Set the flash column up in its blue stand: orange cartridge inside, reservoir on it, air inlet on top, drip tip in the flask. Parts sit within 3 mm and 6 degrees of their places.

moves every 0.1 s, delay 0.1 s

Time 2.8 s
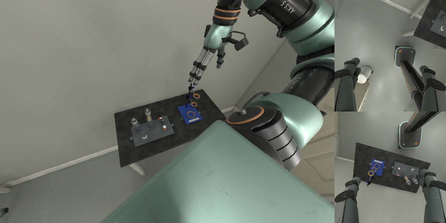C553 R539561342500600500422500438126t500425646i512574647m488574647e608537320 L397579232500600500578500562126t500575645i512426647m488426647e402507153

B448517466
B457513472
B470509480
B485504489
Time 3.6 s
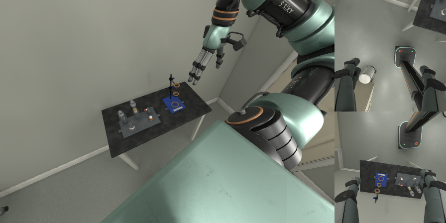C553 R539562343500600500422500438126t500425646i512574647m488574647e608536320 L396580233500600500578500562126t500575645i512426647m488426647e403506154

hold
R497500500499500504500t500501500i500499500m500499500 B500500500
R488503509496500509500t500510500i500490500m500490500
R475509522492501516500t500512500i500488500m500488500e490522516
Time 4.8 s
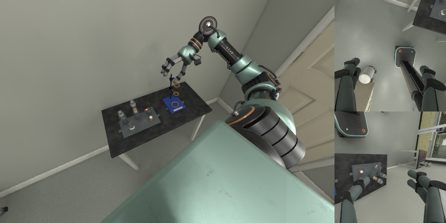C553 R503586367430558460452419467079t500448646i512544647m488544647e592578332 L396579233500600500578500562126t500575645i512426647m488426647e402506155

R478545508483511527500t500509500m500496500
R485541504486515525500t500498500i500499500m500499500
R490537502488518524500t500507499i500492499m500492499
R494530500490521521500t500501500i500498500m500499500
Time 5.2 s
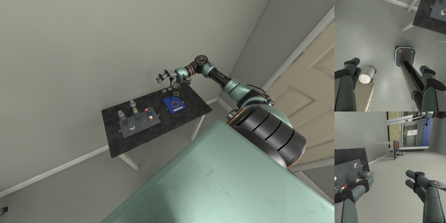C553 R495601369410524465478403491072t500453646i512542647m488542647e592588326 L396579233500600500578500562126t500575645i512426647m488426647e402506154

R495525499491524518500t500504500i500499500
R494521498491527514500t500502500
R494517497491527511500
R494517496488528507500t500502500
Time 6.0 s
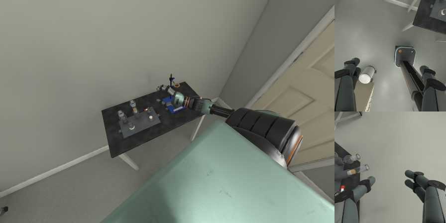C553 R490619370406496535513404525065t500458646i512540647m488540647e604597303 L396579233500600500578500562126t500575645i512426647m488426647e402505155

R495527499477520495500
R494525499480515496500
R494521499484509496500
R494520498485506497500
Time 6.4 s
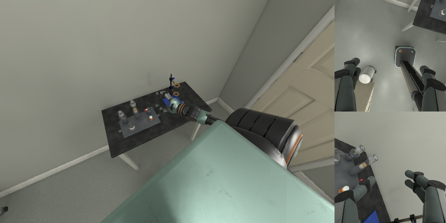C553 R488632371419517557517415550065t500458646i512540647m488540647e598610290 L396580233500600500578500562126t500575645i512426647m488426647e402505155

R492520498485505497500
R486530498480505496500
R478539495474503496500
R469543491470499497500
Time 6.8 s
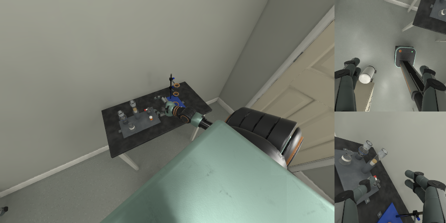C553 R482644370424536554518432571065t500458646i512540647m488540647e585620285 L396579233500600500578500562126t500575645i512426647m488426647e402505155

R463542488469495497500
R459539485469490499500
R458535484471487500500
R459531484473485502500
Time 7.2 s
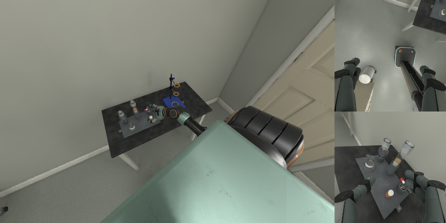C553 R468660364421553530509463592065t500458646i512540647m488540647e569627286 L396580233500600500578500562126t500575645i512426647m488426647e403505155

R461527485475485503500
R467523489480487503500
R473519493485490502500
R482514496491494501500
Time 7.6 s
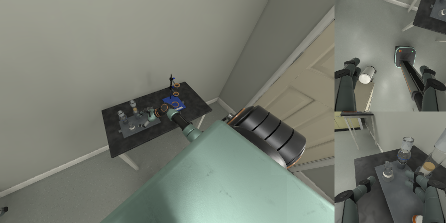C553 R451672358416554493490496599065t500458646i512540647m488540647e545628297 L396580233500600500578500562126t500575645i512426647m488426647e403506155

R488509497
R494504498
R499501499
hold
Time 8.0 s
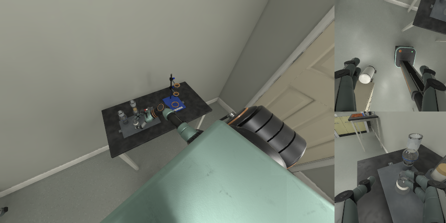C553 R447674357416553490488499599065t500458646i512540647m488540647e541628299 L397580233500600500578500562126t500575645i512426647m488426647e403506155

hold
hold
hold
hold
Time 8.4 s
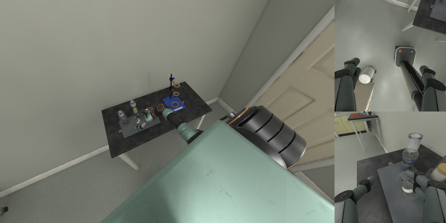C553 R447674357416553490488499599065t500458646i512540647m488540647e541628299 L396580233500600500578500562126t500575645i512426647m488426647e403506155

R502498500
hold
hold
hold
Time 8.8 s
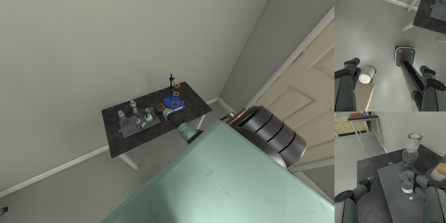C553 R447674357416553490488499599065t500458646i512540647m488540647e541628299 L396580233500600500578500562126t500575645i512426647m488426647e403506155

R502499500
R503499501
R504499502
R505499503
R505499504
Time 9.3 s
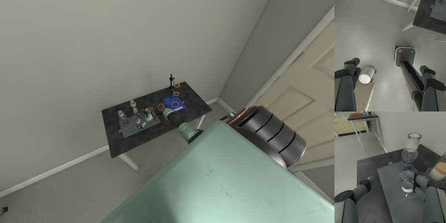C553 R448674358416553490488499599065t500458646i512540647m488540647e542628300 L396580233500600500578500562126t500575645i512426647m488426647e403506155

R505499504
R506499504
R506499505
R506499505500501500500
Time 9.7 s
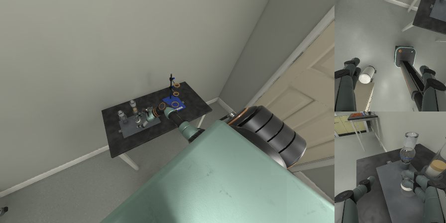C553 R450674360416553490488499599065t500458646i512540647m488540647e543627301 L396580233500600500578500562126t500575645i512426647m488426647e403506155

R506499505500502501500
R507499505500504501500
R507499504500506500500
R506500504500509500500
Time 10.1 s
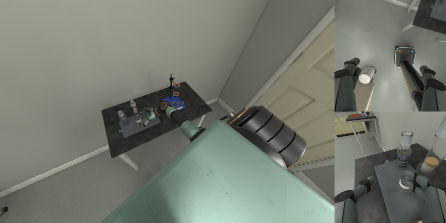C553 R452674362415553493492500600065t500458646i512540647m488540647e545627301 L396580233500600500578500562126t500575645i512426647m488426647e403506155

R505501504500513500500
R503501503500516500500
R502500501500518500500
R502500500500520500500
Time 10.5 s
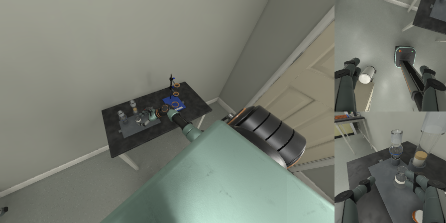C553 R454675364416553509511500599065t500458646i512540647m488540647e548629293 L396579233500600500578500562126t500575645i512426647m488426647e403506155

R502500500500520500500
R501500500500520501500
R501499500500520501500
R501499499500519500500
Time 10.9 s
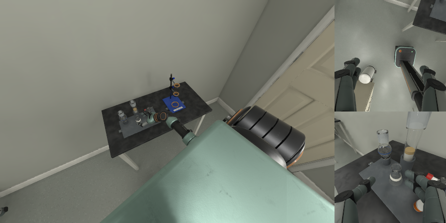C553 R454675365422553532538500592065t500458646i512540647m488540647e548632283 L396580233500600500578500562126t500575645i512426647m488426647e403506155

R500499499500518500500
R500499499500517500500
R500500499500515500500
R501500499500512500500
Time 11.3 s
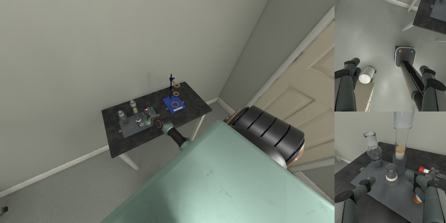C553 R454675365432553551560500580065t500458646i512540647m488540647e543632273 L396580233500600500578500562126t500575645i512426647m488426647e403505155

R501499500500509500500
R501499500
hold
hold
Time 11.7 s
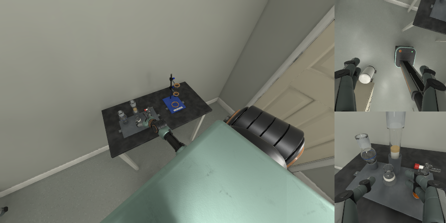C553 R454675366438553558568500573065t500458646i512540647m488540647e540632271 L396580233500600500578500562126t500575645i512426647m488426647e403505155

R494504504500502500500t500508500i500492500m500492500
R487508509500504500500t500512500i500488500m500488500
R482511513500505500500t500512500i500488500m500488500
R483512514500504500500t500512500i500488500m500488500
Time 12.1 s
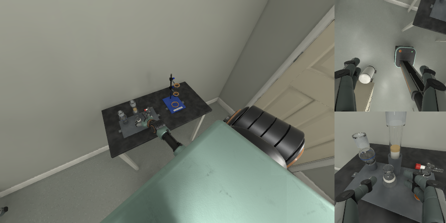C553 R451677368440553560571500571049t500466646i512533647m488533647e534632274 L396580233500600500578500562126t500575645i512426647m488426647e403505155

R486510512t500513500i500488500m500487500
R492507509t500505499i500496499m500496499
R497503504t500516494i500488496m500487496
Rt500503499i500498499m500497499
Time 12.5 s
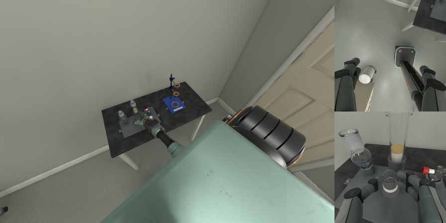C553 R446681373442553562573500569027t500478645i512522646m488522646e530631278 L396580233500600500578500562126t500575645i512426647m488426647e403506155

R501499500t500514495i500489497m500488497
Rt500524489i500480493m500480492
Rt500531483i500475490m500474489
Rt500529485m500475490
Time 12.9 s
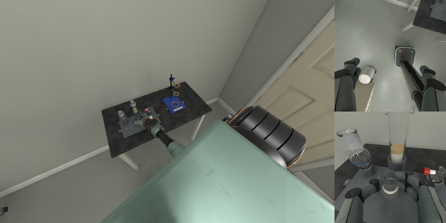C553 R445681373442553562573500569020t500482644i512519645m488519646e530631278 L396580233500600500578500562126t500575645i512426647m488426647e403506155

Rt500528486i500478492m500477491
Rt500526487i500479492
R501498500t500523489i500481493m500480492
R501494499t500519492i500485494m500484494
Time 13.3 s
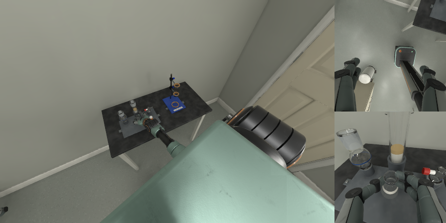C553 R445681373442553562573500569019t500483644i512519646m488519646e530631278 L396580233500600500578500562126t500575645i512426647m488426647e403506155

R503488498500498500500t500516494i500487495m500486495
R510481495500496500500t500514495i500488496m500488496
R519476491500494500500t500512495i500490496
R532474489500493500500t500512496i500491497m500490497
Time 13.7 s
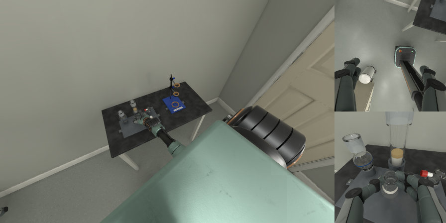C553 R448676371440553559570500571020t500482644i512519646m488519646e535632276 L396580233500600500578500562126t500575645i512426647m488426647e403506155

R543476491500494499500t500511496
R551482497500495499500i500492497m500491497
R553488503499496500500t500510496
R554494509499497500500i500493498
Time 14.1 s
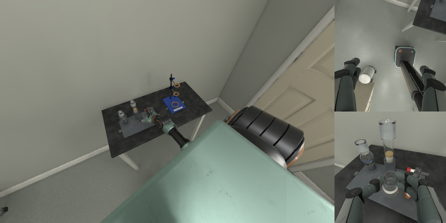C553 R462668368436554555565499576021t500481644i512519646m488519646e550632275 L396580233500600500578500562126t500575645i512426647m488426647e403506155

R553497513500497500500t500510497
R551500517500498500500m500492498
R551502520
R550504523500499500500
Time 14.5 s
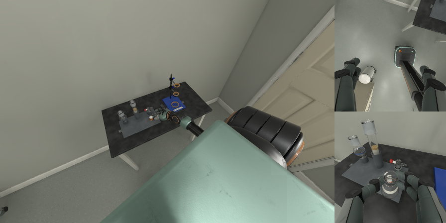C553 R483667373434555551561500579021t500481645i512519646m488519646e575626284 L396580233500600500578500562126t500575645i512426647m488426647e402506155

R548506525500499499500
R544507526
R540507527
R535507526
